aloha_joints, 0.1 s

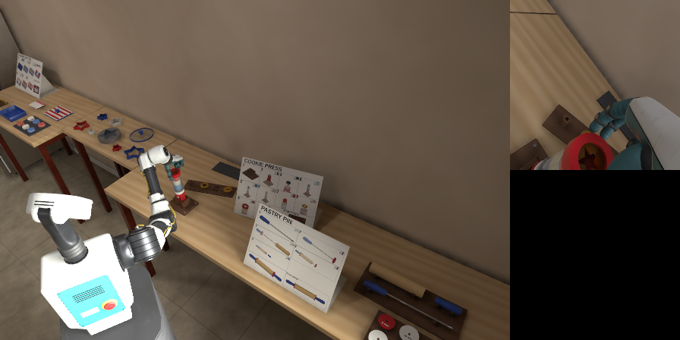R joints 47 15 79 -8 -94 27, 602 -405 233, 0 -1 -100, 79 -61 0, 70, tips 15 4 124, 24 89 126, 6 89 125, -10 40 63, -21 39 57. Torso joints 441. Base. Camera -851 -254 1380, 71 -29 -64, -42 -91 -6
[0.822, 0.264, 1.375, -0.134, -1.640, 0.466, 0.73, 0.015, 0.004, 0.124, 0.024, 0.089, 0.126, 0.006, 0.089, 0.125, -0.010, 0.040, 0.063, -0.021, 0.039, 0.057, 0.441, 0.000, 0.000, 0.000]

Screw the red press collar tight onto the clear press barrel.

[0.796, 0.383, 1.438, 0.241, -1.603, 0.124, 0.72, 0.015, 0.004, 0.124, 0.024, 0.089, 0.126, 0.006, 0.089, 0.125, -0.010, 0.040, 0.064, -0.021, 0.039, 0.057, 0.441, 0.000, 0.000, 0.000]
